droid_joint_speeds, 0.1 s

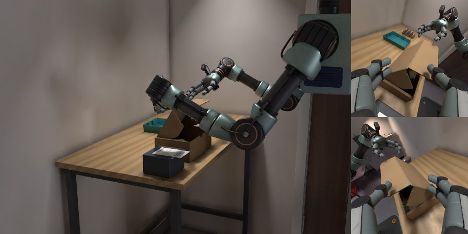R joints 22 17 96 77 -86 51, 571 -125 227, 27 87 -41, 87 -40 -28, 75, tips 0 -47 146, 12 46 146, -12 46 146. L joints 26 13 91 76 -90 48, 579 108 227, 21 -89 -41, -90 -34 28, 76, tips 0 47 146, 12 -46 146, -12 -46 146. Torso joints 723. Base. Camera -41 1454 537, 40 -89 -24, -91 -41 -1

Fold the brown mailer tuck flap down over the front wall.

[-0.17, -0.14, 0.01, -0.10, 0.03, -0.44, 0.40, 0.000, 0.000, 0.000, 0.000, 0.000, 0.000, 0.000, 0.000, 0.000, -0.22, -0.10, 0.10, -0.11, 0.08, -0.39, 0.40, 0.000, 0.000, 0.000, 0.000, 0.000, 0.000, 0.000, 0.000, 0.000, 0.000, 0.000, 0.000, 0.00]
